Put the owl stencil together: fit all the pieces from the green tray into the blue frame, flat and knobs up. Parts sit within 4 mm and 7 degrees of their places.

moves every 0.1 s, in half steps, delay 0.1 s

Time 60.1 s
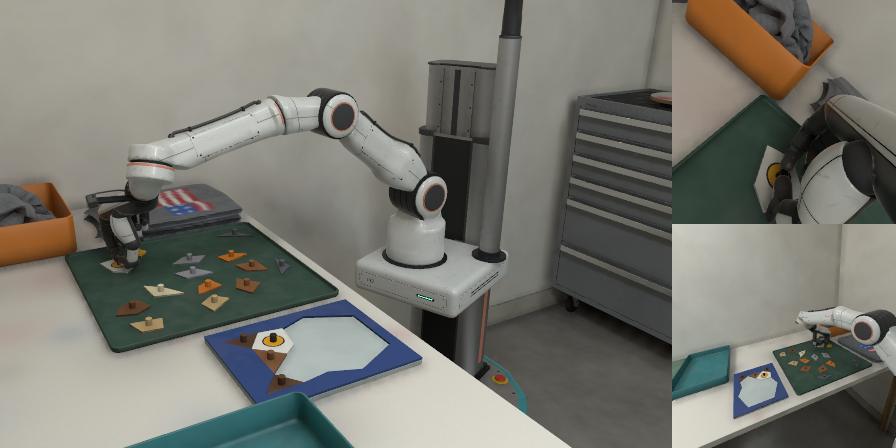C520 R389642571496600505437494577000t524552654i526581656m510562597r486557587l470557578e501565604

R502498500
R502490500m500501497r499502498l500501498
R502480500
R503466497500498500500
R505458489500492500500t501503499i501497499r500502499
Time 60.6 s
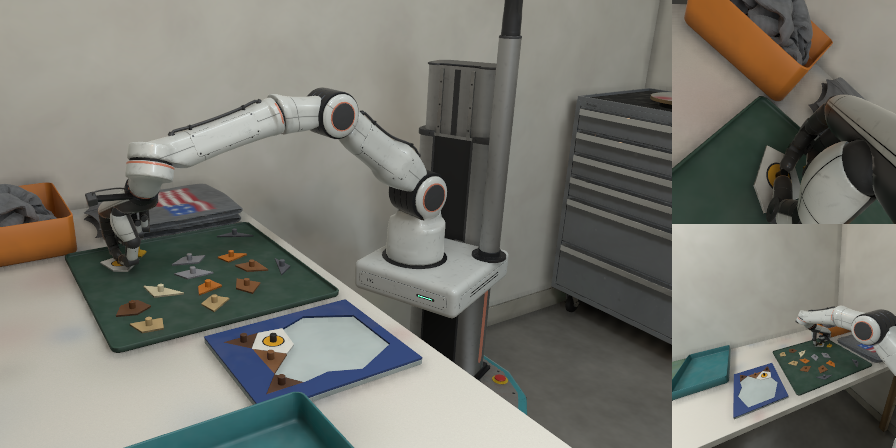C520 R389640571497600505437494577000t524552654i526581656m510563592r486559582l469559574e501565604

R515458473500480500500
R524462452500468500500
R536472428500454500500
R546484412500440500500
R556492405498434501500
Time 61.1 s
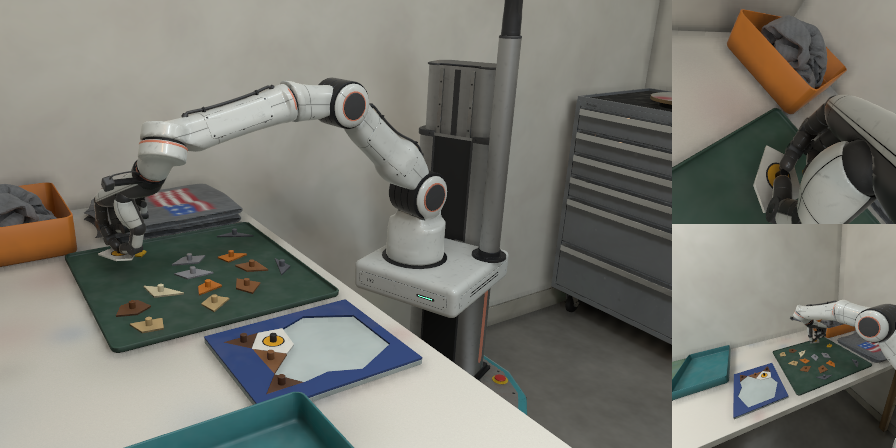C520 R394631560496600505420494559000t525552654i526581657m510563591r486560582l469559574e508559605

R561496402496432501500
R568496399496428499500
R569496402496428499500
R572496406496430501500
R576496409496430501500
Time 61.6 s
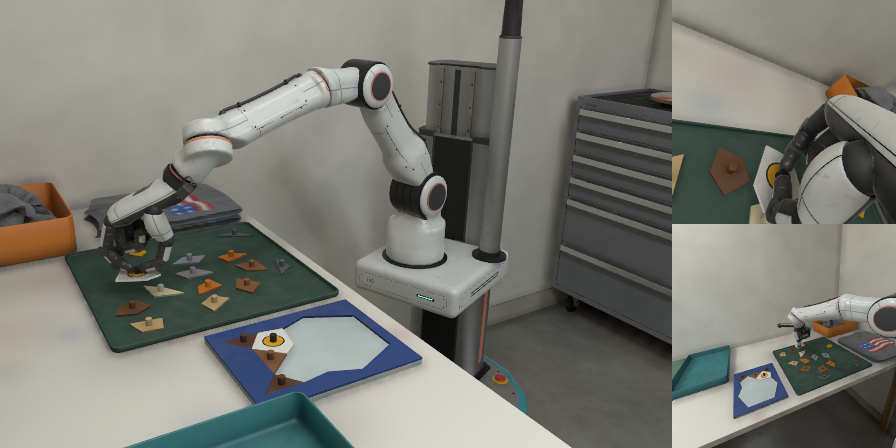C520 R410630532495600502400495497000t525552654i526581656m510563591r486560582l469559574e520549608

R577496414496430499500
R578496416494430499500
R574498425494436499500
R574498432497440497500
R573496436497442497500
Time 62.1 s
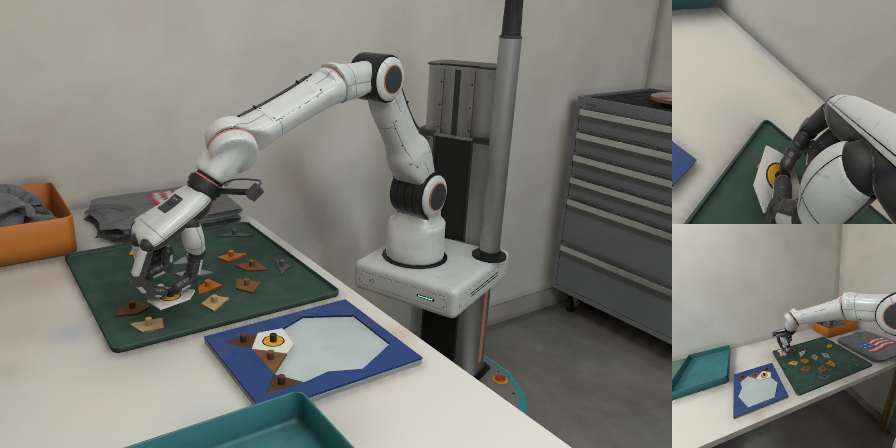C520 R431630508495600499423495436000t525552654i526581657m510563591r486560582l469559574e526546609

R575496438495440497500
R579498437495440497500
R588500435497436495500
R596500435497430495500
R602502434497428495500
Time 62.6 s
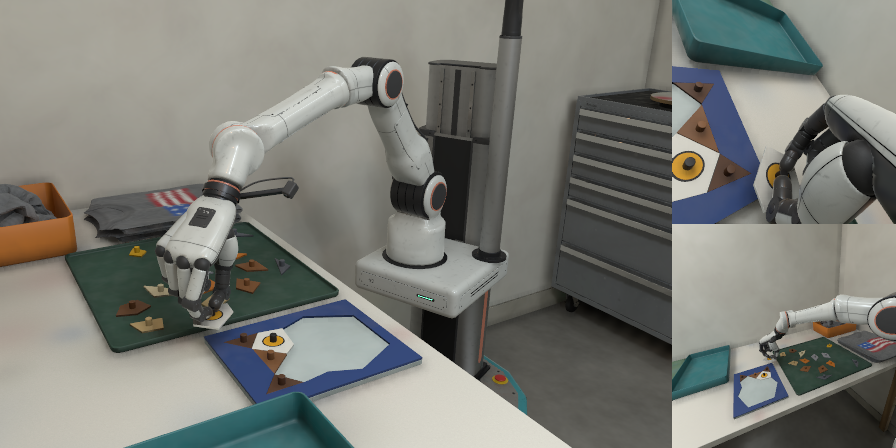C520 R453630490497600497470496405000t525552654i526581657m510563591r486560582l469559574e525549604

R603506439497430495500
R602512445497432495500
R596514451499436496500
R579516464499448496500
R560516475499462496500
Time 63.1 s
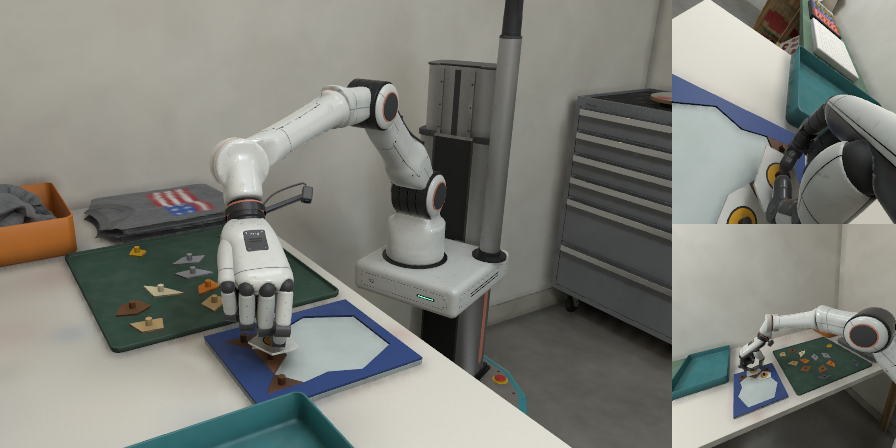C520 R480633473500600496535496406000t525552654i526581657m510563591r486560582l469559574e522560591

R534512488499478496500
R517508496499490496500
hold
hold
hold
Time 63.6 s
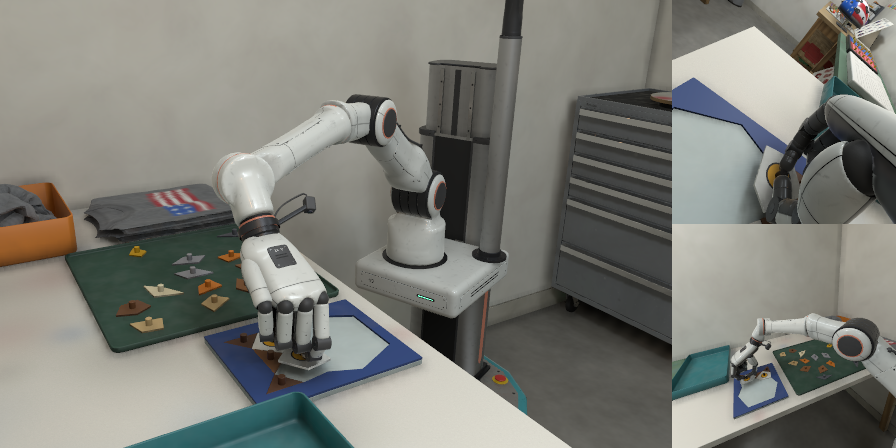C520 R490636469502600496553495415000t525552654i526581657m510563591r486560582l469559574e521565585

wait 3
R497498503
hold
R500498502
hold
hold
R500502502
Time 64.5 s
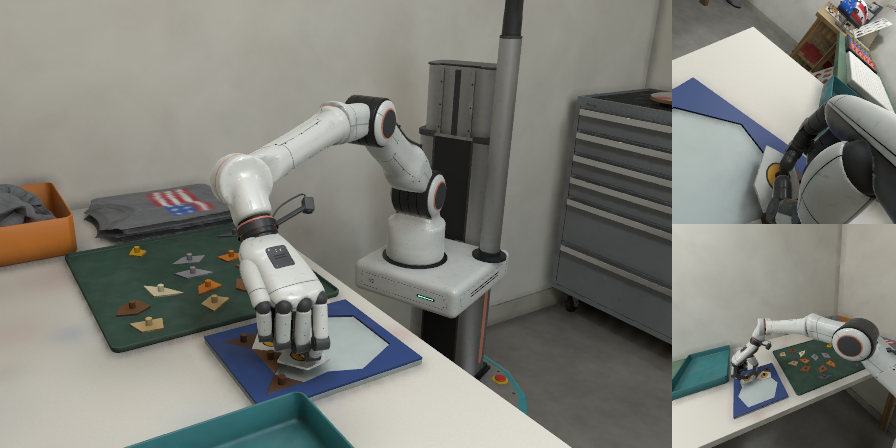C520 R489636469503600496553495415000t525552654i526581657m510563591r486560582l469559574e521565585

R500510502
R500514502
R500514502500502500500
R500512502
R500510502
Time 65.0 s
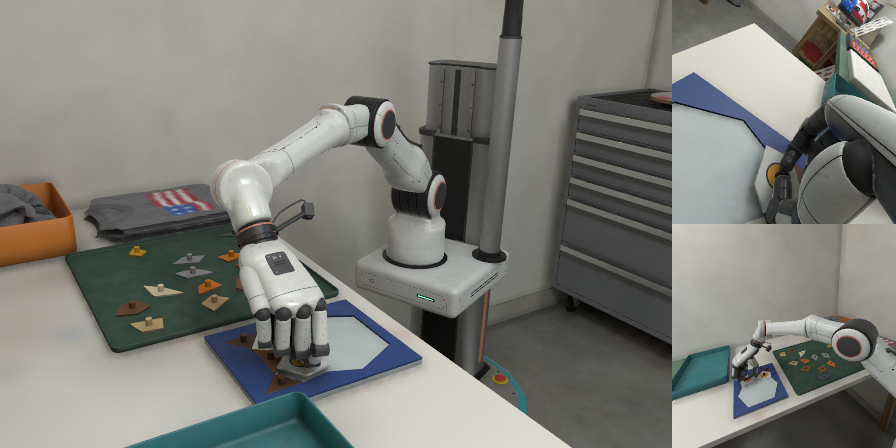C520 R489639469503600496552495415000t525552654i526581657m510563591r486560582l469559574e520566585

R500504500
R499500498
R497498495
R497500495
hold
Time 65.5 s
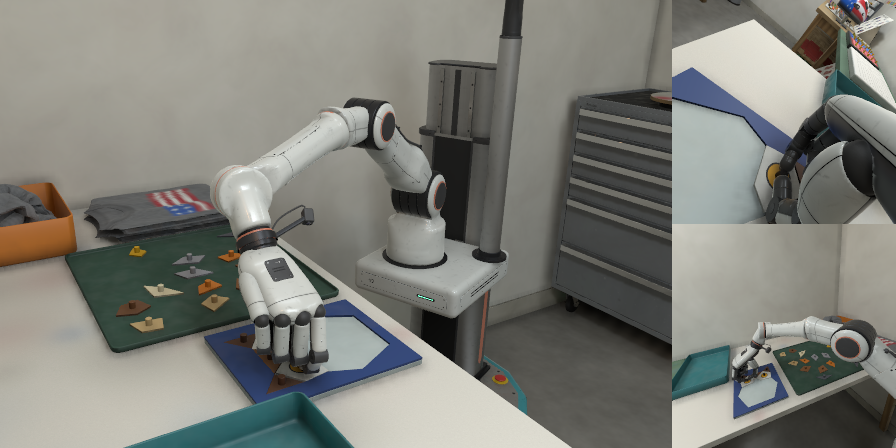C520 R489641468503600496552495415000t525552654i526581657m510563591r486560582l469559574e520567584

R500500500
hold
hold
hold
R500498502
R500496502498502500500
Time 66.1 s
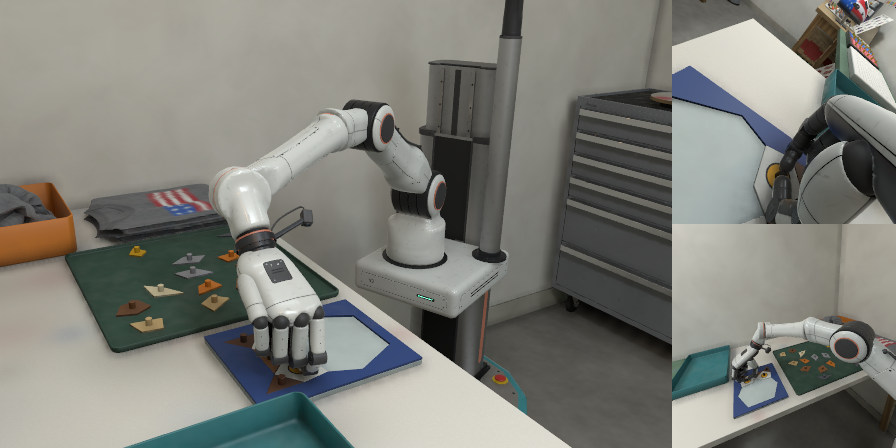C520 R488641468503600496552495415000t525551654i526580656m510563591r486560582l469559574e520568583

hold
R500498502t501502499i500498499
Rt500501500i500499500
Rt500499500i500501500
Rt500499500
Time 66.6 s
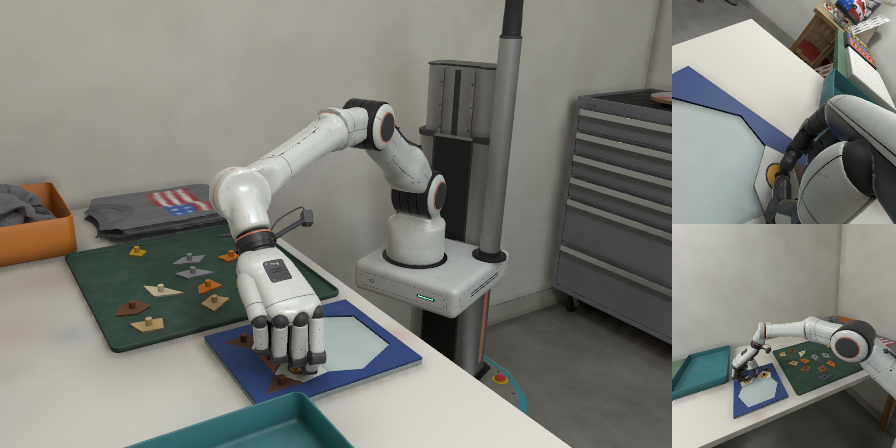C520 R488641468503600495551494414000t525551654i526580657m510563591r486560582l469559574e520567584

R501496502t500498500i500502500
Rt500497500i500503500
R500494502t500497500i500503500
R500488502i500503500m500500502r500499501l500500501
R499482504i499502500m500499507r500497504l501497504
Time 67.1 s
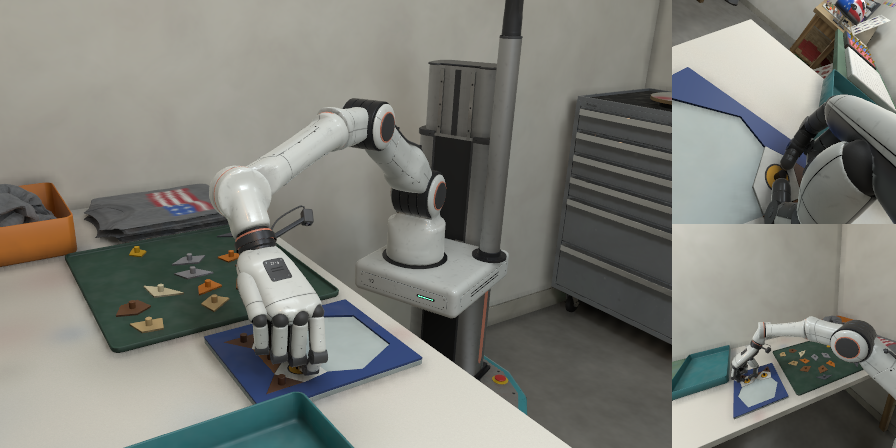C520 R488640468503600495551494414005t525547654i526584657m510563591r486560582l469559574e520567584

R498472508m499499510r500497505l501497505
R495464513500502500500i499501500m499500509r500497505l500499503
R484462533500506500500m500500503r500498504l500500502
R474468557500510500500m500500503r500500503l500500502
R463476584500516500500m500500503r500500503
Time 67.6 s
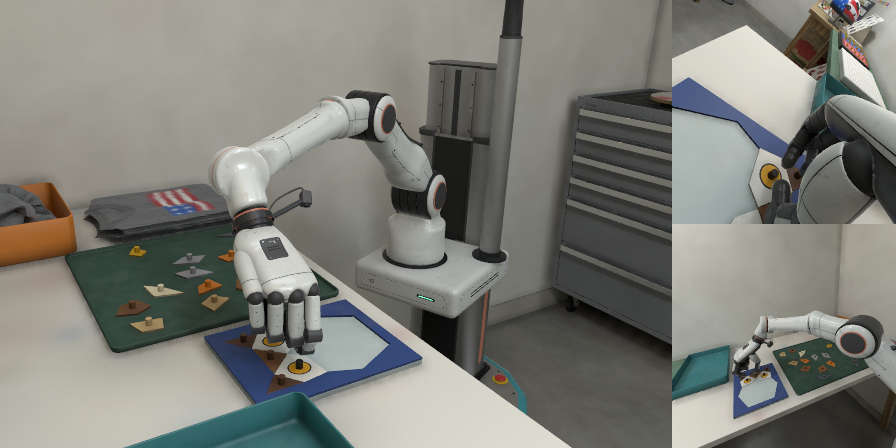C520 R486633473503600495548494413006t525547654i525587657m509562602r486556589l469556579e521563587

R458486603502520500500r500500503l500500502
R458494615502522500500m500500502r500500503l501500502
R461498618502522500500l501500502
R466498621502524500500r500501502l501500503
R473498621502524499500
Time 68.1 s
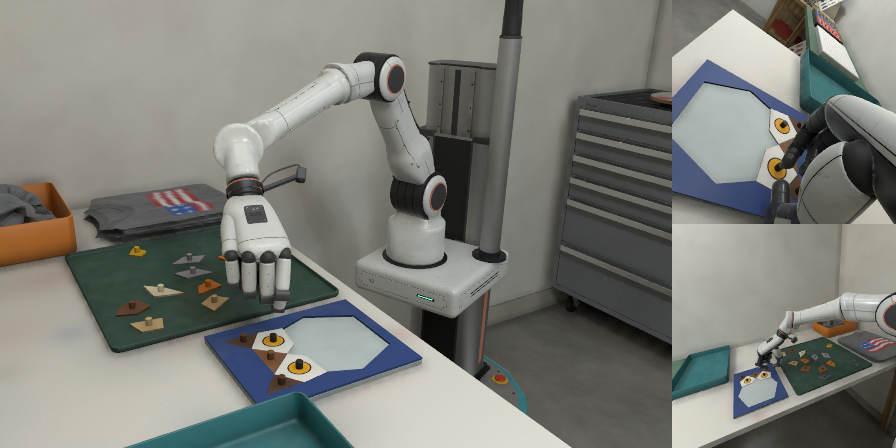C520 R475630502501600494530494405006t525547654i525587657m509561605r486556593l470556582e526546608

R479498618502522499500
R484500616504522501500
R490500619504522501500
R494500616504522499500
R501504614504522499500
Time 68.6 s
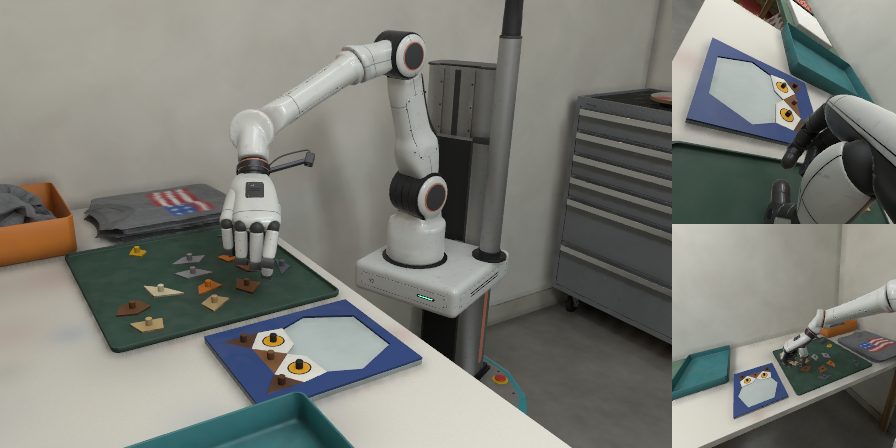C520 R471630535500600493507493401006t525547654i525587657m509561605r486557594l470556584e539536629

R506508611504522499500
R509514605504522499500
R513518598504520499500
R512522577504516499500
R511522556504512501500
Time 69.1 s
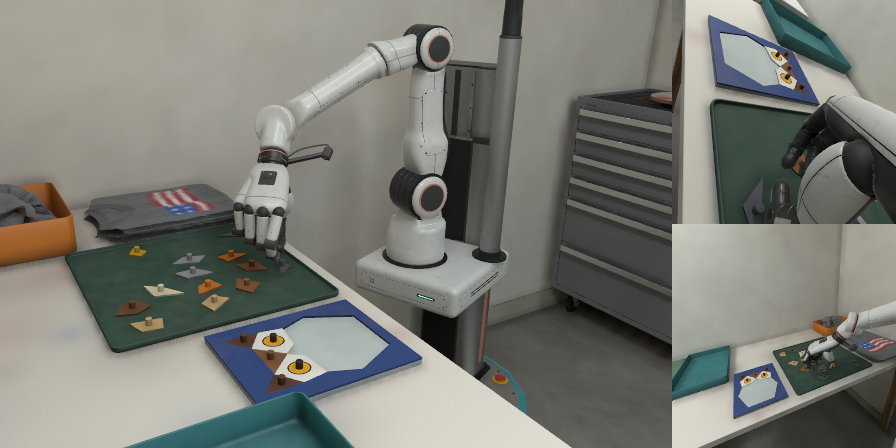C520 R473634563499600493486493401006t525547654i525587657m509561605r486557594l470556584e557533643

R506518534504508501500
R504510515
R501504504504500499500
hold
hold
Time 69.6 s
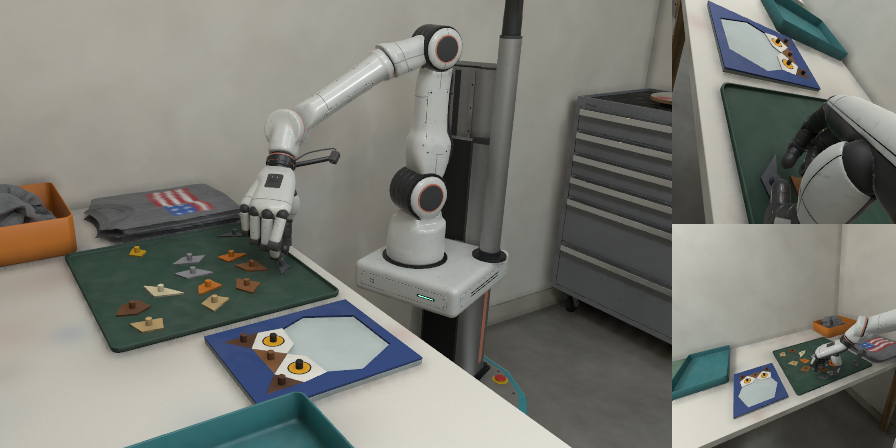C520 R475637570499600495481495402006t525547654i525587657m509561605r486557594l470556584e562533646

hold
R500500502
hold
R500508500
R500514500
R500518502
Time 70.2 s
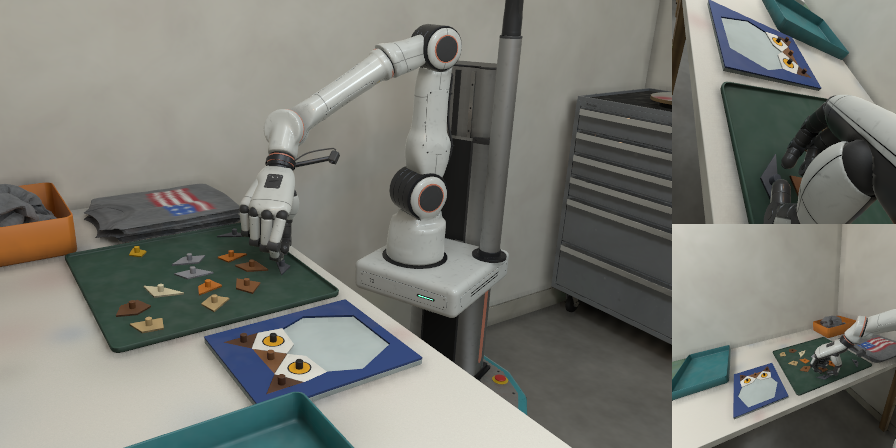C520 R475638570499600495481495402006t525547654i525587657m509561605r486557594l470556584e562533646

R500516502t500503500i501497500
R500514500t500505500i501495500
R500508500i501495500
Rt500503500i500495499
Rt500503500i500495500
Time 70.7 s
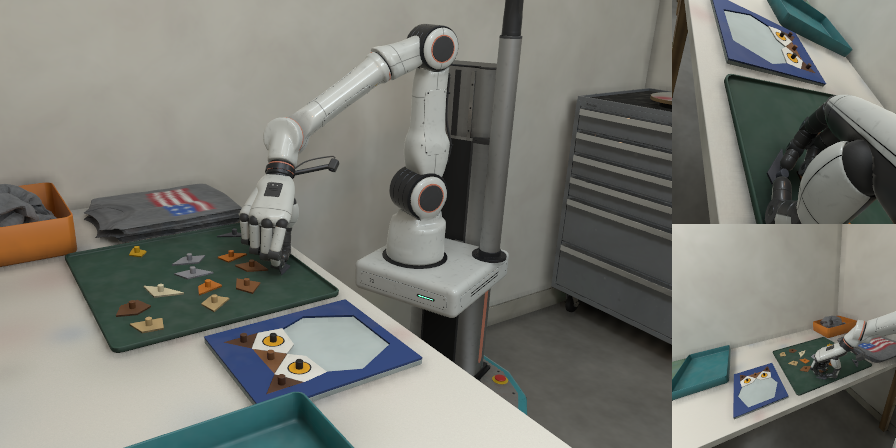C520 R474642570499600495481495402000t525551654i526583657m509561605r486557594l470556584e560533645

Rt500499499i500498499
R500500500t500501498i500497498m500500496r500500496l500500497
R500502500t500502498m500500495
Rt500504499i500496499r500500496l501500496
Rm500500495r500500496l501501496
Rm500500496r500500496
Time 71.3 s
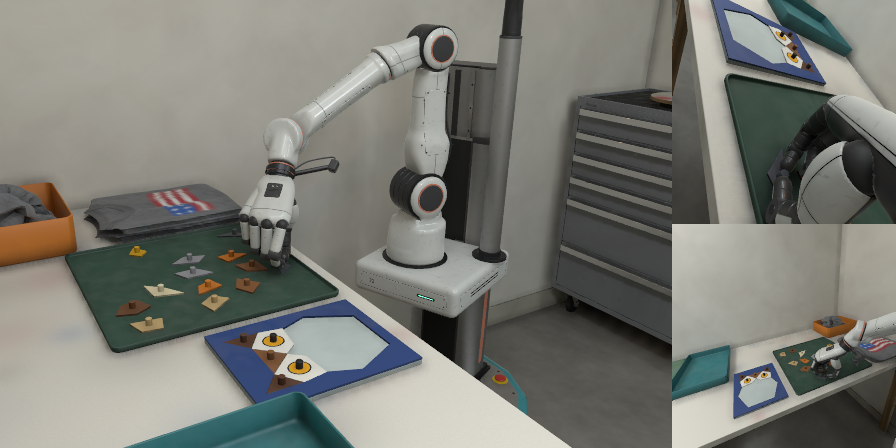C520 R474642570499600495481495402000t524551654i526580656m509561600r486557590l470556581e560533645

Rm500500496r499500496l500501497
Rm500500496r499501496l500501497
hold
R500492502m500501497r500501497l500501497
R500482500
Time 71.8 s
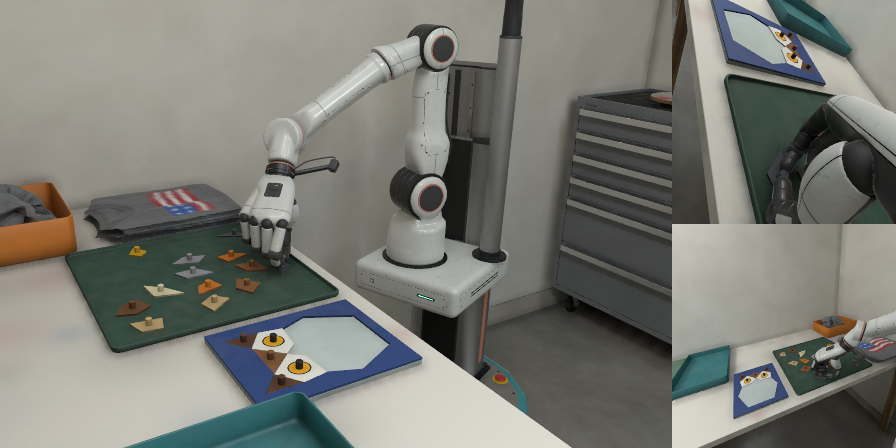C520 R474642570499600495481495402000t524551654i526580657m509562594r486557584l470558576e560533645

R500468498500502500500m500502498r500502498
R502460492500506500500
R505456481500518500500
R506462468500528500500
R507474463500532500500
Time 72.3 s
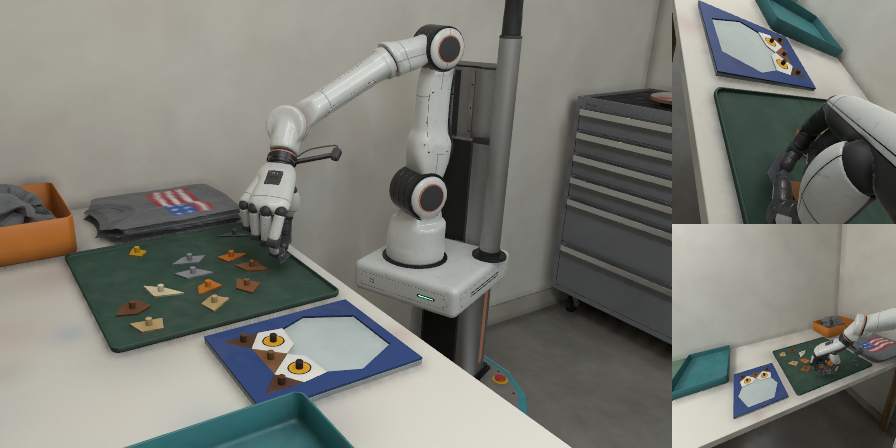C520 R475634568499600495475495403000t524551654i526580657m509564591r486559582l469558574e565534647

R509488461500532500500
R509494461500532502500
R509494463498530501500
R510496465498528501500
R512500468500526502500
